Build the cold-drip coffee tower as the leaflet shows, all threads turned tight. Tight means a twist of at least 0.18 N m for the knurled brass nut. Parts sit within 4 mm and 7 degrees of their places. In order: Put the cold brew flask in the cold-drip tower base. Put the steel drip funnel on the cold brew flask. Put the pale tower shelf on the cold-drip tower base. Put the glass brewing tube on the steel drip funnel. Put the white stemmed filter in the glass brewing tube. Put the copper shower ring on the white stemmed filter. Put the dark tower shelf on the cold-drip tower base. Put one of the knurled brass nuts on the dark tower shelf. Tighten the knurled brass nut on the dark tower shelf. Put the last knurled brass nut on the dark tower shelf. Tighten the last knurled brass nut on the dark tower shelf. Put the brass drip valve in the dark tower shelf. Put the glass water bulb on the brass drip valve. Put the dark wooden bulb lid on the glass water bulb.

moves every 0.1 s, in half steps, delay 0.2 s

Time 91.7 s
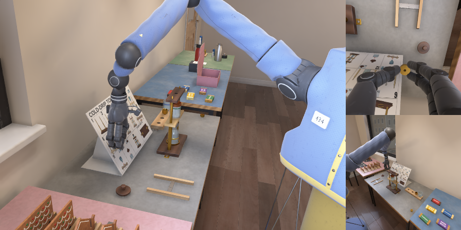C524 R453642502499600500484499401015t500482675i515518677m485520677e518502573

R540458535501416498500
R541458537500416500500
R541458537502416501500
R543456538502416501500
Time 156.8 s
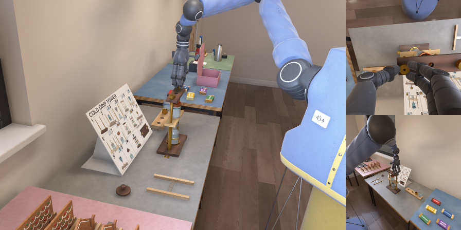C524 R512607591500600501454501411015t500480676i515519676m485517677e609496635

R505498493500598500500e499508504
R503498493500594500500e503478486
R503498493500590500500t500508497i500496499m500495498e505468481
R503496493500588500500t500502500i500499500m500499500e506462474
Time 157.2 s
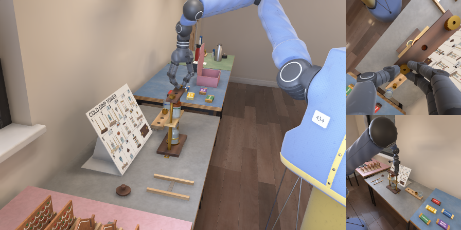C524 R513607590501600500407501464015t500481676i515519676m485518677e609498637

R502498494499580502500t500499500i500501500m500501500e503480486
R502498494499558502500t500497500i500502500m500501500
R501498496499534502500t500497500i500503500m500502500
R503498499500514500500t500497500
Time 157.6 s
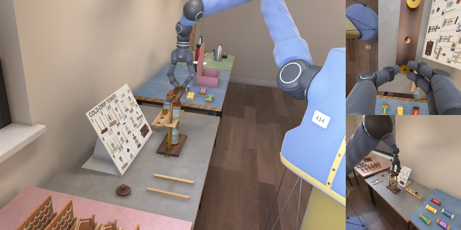C524 R513607589500600500405500532018t500480676i515520677m485520678e610491632

Rm500500499
Ri500499500m500500499
hold
R503496499500498500500
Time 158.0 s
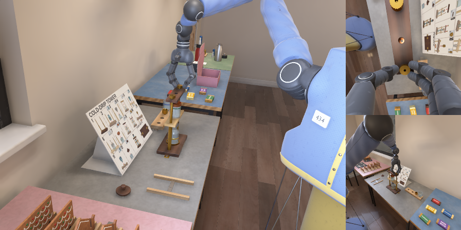C524 R513607589500600500409500542023t500477676i515522677m485522677e610492633

R502496501500490500500
R502498501500474500500m500499500
R502498501500448500500
R504496501500424500500
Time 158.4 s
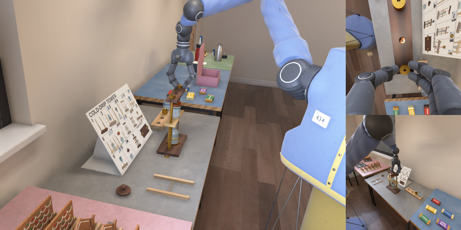C524 R513607589501600500406501534022t500477676i515521677m485522677e610491632

R501496503499412502500
R502498501499404502500e503484486
R502498501500400500500t500499500i500501500m500501500
R502496501500400500500t500498501i500502501m500502501
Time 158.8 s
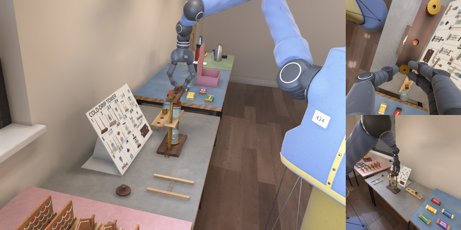C524 R513607590500600500404500473022t500477676i515521677m485521677e611488630

R499496502500400500500t500498501
R499498502500402500500t500499500i500502501m500502501e495482485
R498498499500402500500t500499500
R501496498500400500500i500502500
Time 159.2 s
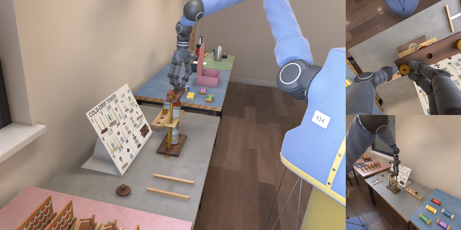C524 R512607591500600500446500416025t500475677i515523678m485523678e611484626

R501496498498400499500m500501500e498482484
R500498500498400499500i500501500
R499498497499402502500
R499496497499402502500
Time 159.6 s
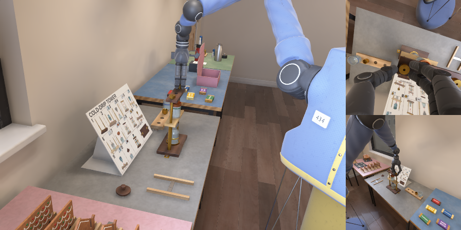C524 R512607591501600500516500401027t500474677i515524678m485524678e610479622

R501496496499400502500e495480479
R501496496500400500500
R502496494500402500500
R501498496500402500500
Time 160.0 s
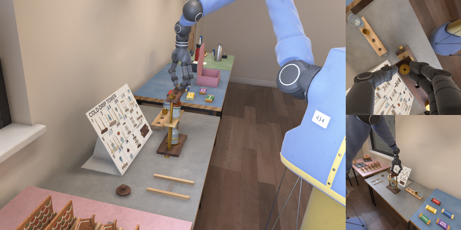C524 R511607590500600500572500430027t500474677i515524678m485524678e610476619

R501498496499400502500
R501496496497400501500e497482480
R503496497498402499500
R503496497500400500500
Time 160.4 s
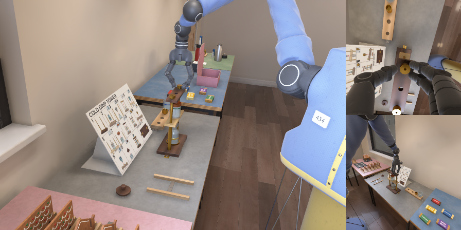C524 R511607589500600500600500504027t500474677i515524678m485524678e609470613

R506496496499400502500
R506496496499400502500
R505498498499400502500
R504496500500402500500e492482476
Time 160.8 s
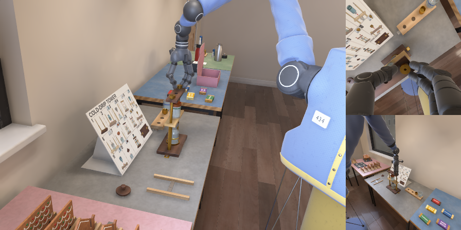C524 R512607589500600500572500570027t500474677i515524678m485524678e609466608

R504496500500402500500
R505496498500402500500t500502500i500499500m500498500
R507498498498404499500t500505500i500496500m500495500e501522530
R506498500498410499500t500505500e509564583
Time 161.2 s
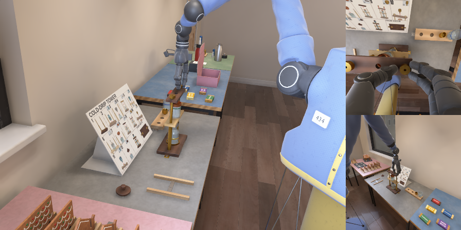C524 R512607589500600500517500599027t500474677i515524678m485524678e609463603

R504498501497430501500t500505500i500496500m500495500e510576592
R502498501500458500500t500501499i500499499m500499499e500560566
R501496496502486501500t500505498i500497499m500497499e493552553
R501496496503510499500t500509496i500494498m500494498e493554551
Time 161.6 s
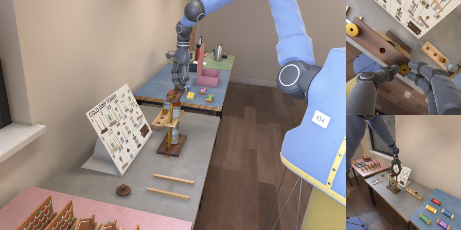C524 R513607589500600499461501592019t500479677i515521678m485520678e611471614

R501496496501540498500m500494498e489564556
R499498497500566500500t500508497i500494498m500492497
R499498497500586500500t500508496i500493497m500490496
R499496497503596499500
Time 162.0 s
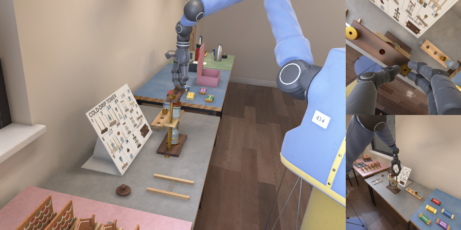C524 R512607589500600499482501598015t500482675i515519677m485520678e611485627

R499496497501598498500t500510496i500492497m500489496
R500496500500600500500i500492498
R500496500502600501500
R500496500502598501500e492514510
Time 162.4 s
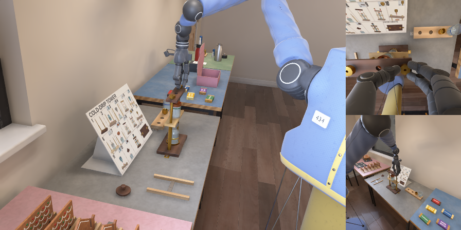C524 R512607589500600499550500587015t500482675i515519677m485519677e610489630

R500496500500592500500e495504502
R500496500500592500500
R502496501500596500500
R502496501500598500500
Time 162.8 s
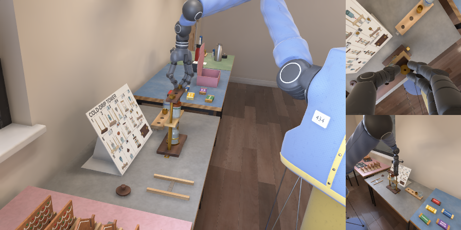C524 R511607589500600500594500534015t500482675i515519677m485519677e609491632

R502496501500598500500
R503496499502598501500
R503496499502600501500
R503498499500598500500
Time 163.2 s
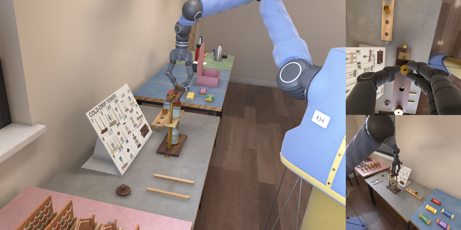C524 R511607590500600500596500472015t500482675i515519677m485519677e609494634

R503498499500598500500
R504496500500598500500
R503496499500600500500
R503498499500598500500e501482487
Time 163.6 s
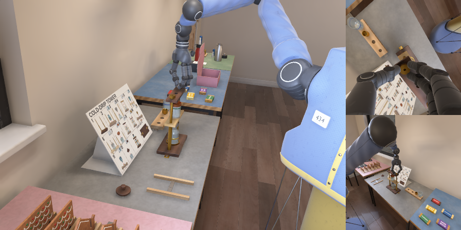C524 R512607591499600500546501411015t500481675i515519677m485519677e609499637

R503496497500594500500e503470482
R503496497500594500500
R503498499500596500500i500492497m500492497
R505498498500596500500
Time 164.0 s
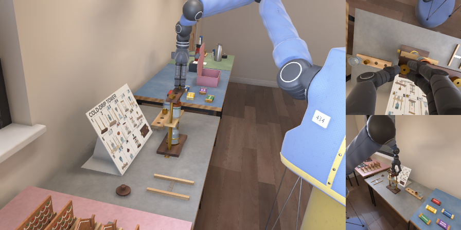C524 R512607591500600501477501403015t500481676i515518677m485518677e609496636

R503498497500596500500
R503496497500594500500e499514508
R503496497500592500500e503480486
R504498495500594500500e504476484
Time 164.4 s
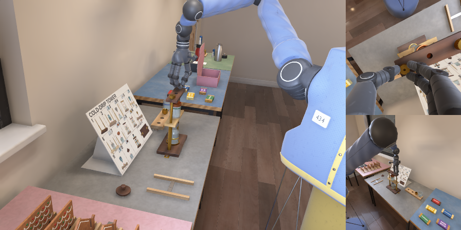C524 R513607590500600500425500433015t500481676i515518677m485518677e609499637

R504496495500598500500t500510497i500493498m500493498
R501498496500596500500t500504499i500497499m500496499e502482488
R501498496500590500500t500499500i500501500m500500499e502474484
R502496494502568501500t500498500i500502500m500502500
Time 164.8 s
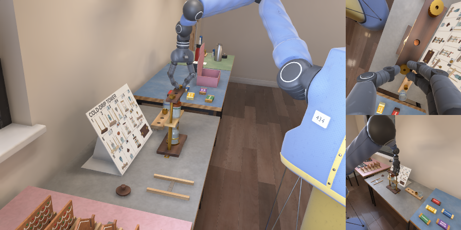C524 R513607590501600500400501505015t500480676i515518677m485518677e610495635

R501498496501542503500t500497500i500503500m500503500
R503498499499520502500i500503500
R503496499500508500500
Ri500501500
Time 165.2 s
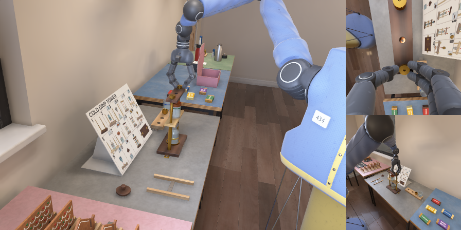C524 R513607589500600500408500539020t500478676i515520677m485521677e610493634

Rt500499500i500501500m500501500
R503498499t500498500i500501500m500502500
R504498500500492500500
R504496500500482500500i500501500
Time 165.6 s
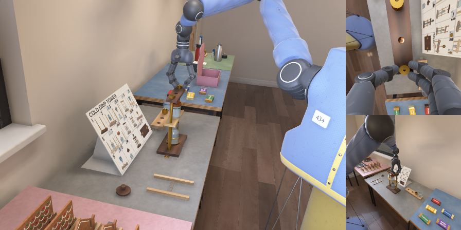C524 R513607589500600500409500540023t500476676i515522677m485522677e610493634

R503494499500458500500t500499500i500501500
R502494501500432500500i500502501
R502496501500414500500m500501501e502486490
R502498501497408501500
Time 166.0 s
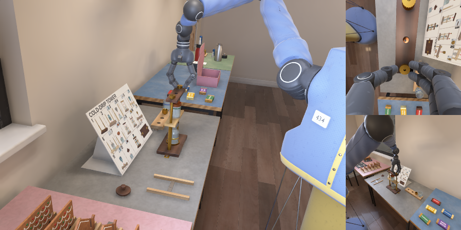C524 R513607590501600500402500520026t500475676i515523677m485523678e610493633

R502498501498404499500
R499496502500404500500e499480485
R499496502500402500500t500499501
R500496500499402502500
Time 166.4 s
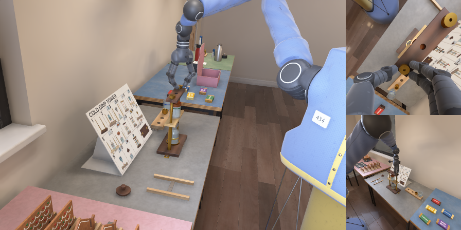C524 R513607590501600500411501454027t500475676i515524678m485525678e611489631

R500496500499402502500
R500498500500400500500e496480483
R501498498500400500500
R499496497500398500500
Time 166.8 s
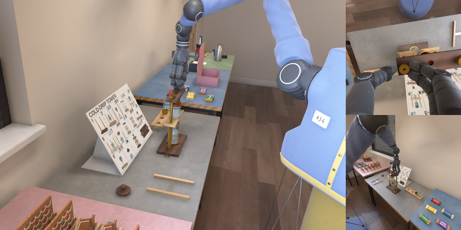C524 R512607591500600500472500404028t500474677i515524678m485525678e611484626

R499496497500400500500
R501498498500400500500e496482483
R501498498499400502500
R501496498499398502500
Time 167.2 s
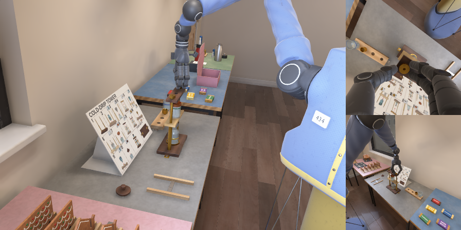C524 R512607590500600500535500406028t500474677i515524678m485525678e610480623

R501496496498400499500e494480483
R501496496500400500500
R502496494500400500500
R502498494499400502500
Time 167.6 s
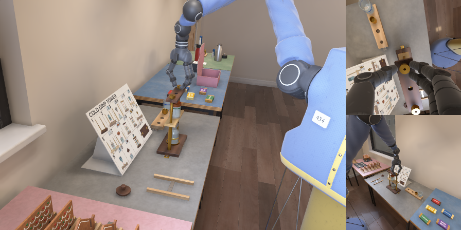C524 R511607590500600500589500455028t500474677i515524678m485525678e610476619

R503498497497400501500e497482480
R503496497498400499500
R506496496500400500500
R504496495499400502500
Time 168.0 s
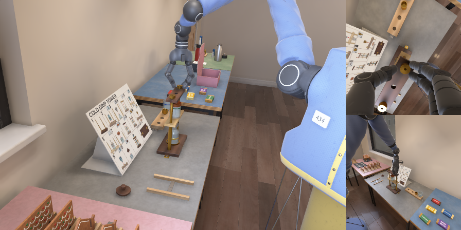C524 R511607589500600500596500527028t500474677i515524678m485525678e610471614

R505496498499402502500
R504496500500402500500
R505498498500398500500
R504496500500398500500e494482476
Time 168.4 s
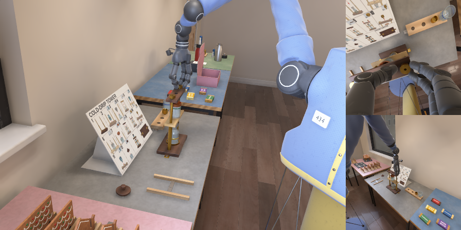C524 R512607589500600500554500584028t500474677i515525678m485525678e609467609

R506496500497402501500t500506500i500495500m500494500e498492489
R506498500498408499500e504532540
R506500500500416500500t500506500i500495500m500494500e507568582
R504500501500440500500t500506500i500499500m500499500e503570581
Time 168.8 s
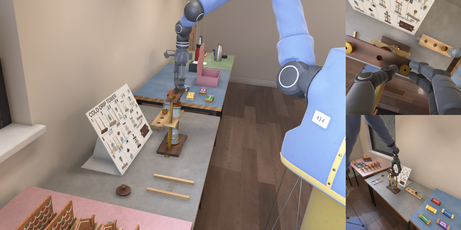C524 R512607589500600500485500599024t500476677i515523678m485522679e609463604

R503498499500468500500t500504499i500497499m500497499e498556561
R501498496500496500500t500512495i500491497m500491497e494554554
R500498496500520500500t500520490i500484494m500484494e491562557
R499498497500550500500t500521489i500482493m500482492e489560551
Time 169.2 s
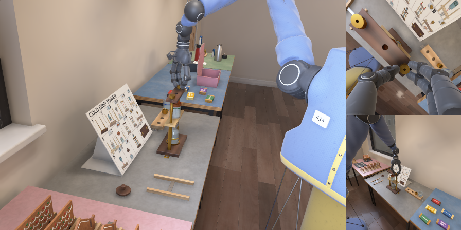C524 R513607589500600500450500587018t500480677i515521678m485519678e611475618

R499496497501574498500t500522490i500482493m500481492
R499496497503590499500
R499496497502598501500m500482493
R499494497500598500500
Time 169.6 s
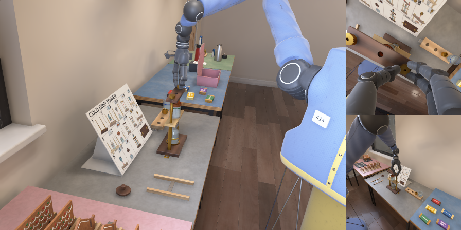C524 R512607589500600499488501599014t500482676i515519677m485518678e610485627

R498496499500598500500
R498496499500598500500
R500494500500594500500e496508505
R500496500500590500500
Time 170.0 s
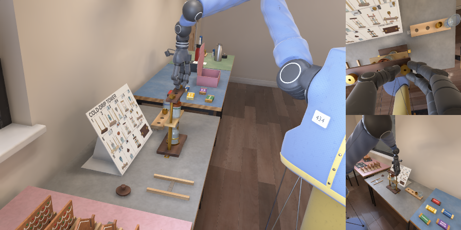C524 R512607589500600500563500577014t500482676i515519677m485518678e609490631

R500496500502592501500
R502494501502596501500
R502494501500598500500
R502496501500598500500
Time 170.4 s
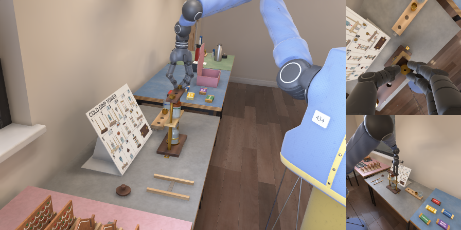C524 R511607590500600500598500521014t500482676i515519677m485518678e609492633

R503494499500598500500
R503494499502598501500
R503496499502598501500
R504494500500598500500
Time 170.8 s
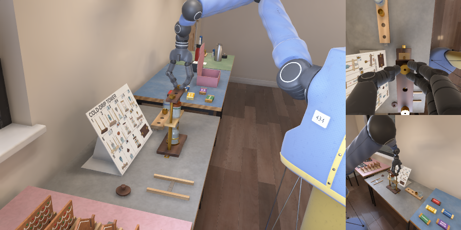C524 R511607590500600500591500459014t500482676i515519677m485517678e609496635

R504494500500600500500
R503496499500598500500e495512507
R503494497500594500500e502476484
R503494497500590500500e505472482
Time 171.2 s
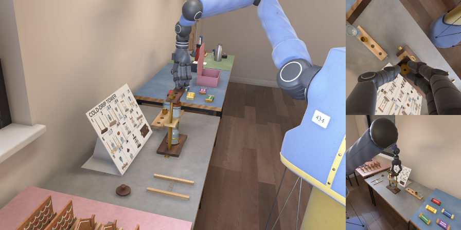C524 R512607591500600500542500409014t500482676i515519677m485517678e609499638

R503494497500592500500
R503494497500594500500
R503494497500596500500e498508506
R503494497500588500500e503478486
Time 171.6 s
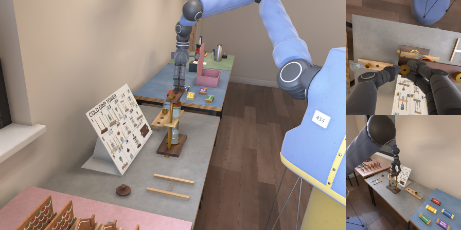C524 R512607591500600500475500403014t500481676i515518677m485517678e609496636

R501494496500580500500e504478484
R501494496502570501500
R501496498500564500500i500487495
R501496498499558502500e500498500
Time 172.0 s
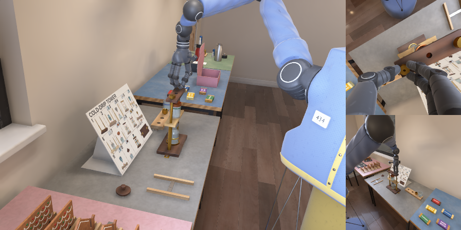C524 R513607590501600500424501435013t500481676i515516677m485518678e610494634

R501496498499554502500e505472482
R501494498500548500500
R500494500500540500500i500489495
R500496500500534500500
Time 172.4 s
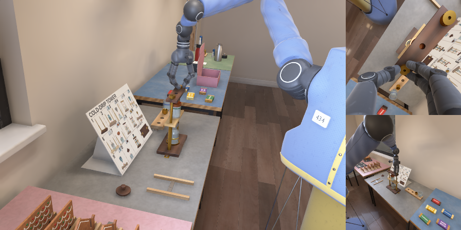C524 R513607590500600500405500470013t500482676i515516677m485519678e610492633

R500496500500528500500e499504502
Ri500491496m500479492
R501496503501506503500
R501496503
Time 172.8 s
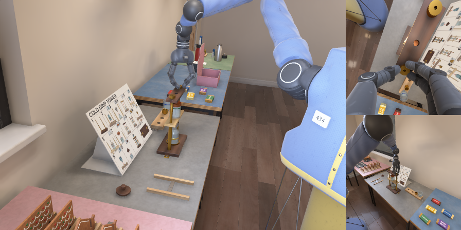C524 R513607589501600500400501491013t500482676i515514676m485520678e610492632

hold
Rt500515493i500495498m500485494
Rt500505499i500499500m500495499
R501496503500500500500t500499500i500501500m500501500
Rt500498500i500502500m500502500
R501496503t500497500i500504500m500503500
Rt500496500i500505500m500504500
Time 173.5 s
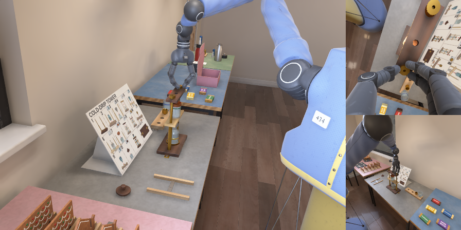C524 R513607589500600500400500492016t500480677i515515677m485522679e610492632

Rt500495500i500508501
Ri500509501m500501499
Ri500508501
Ri500503501
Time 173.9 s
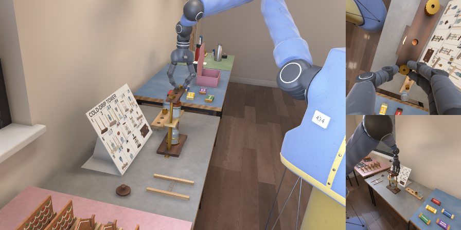C524 R513607590500600500400500493024t500476677i515519677m485525679e610492632

R503494499
R503482499i500499500
R503468499
R502458501i500499500
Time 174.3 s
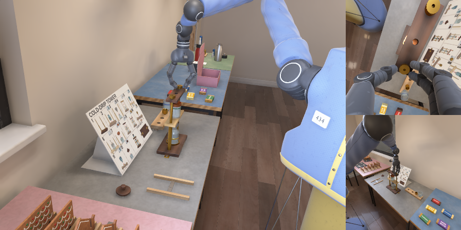C524 R513607590500600500400500492029t500474677i515526678m485525678e611492632

R499458504t500495500i500505500m500505500
R493470519500502500500t500493500i500507500m500507500
R488488536
R482514557500502500500m500504500
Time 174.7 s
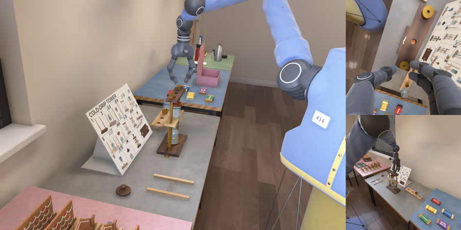C524 R513600590500600500400500492030t500473677i515525678m485525678e613488630

R478536575500502500500
R476560585500504500500
R477572588e477532521
R480578586502502501500
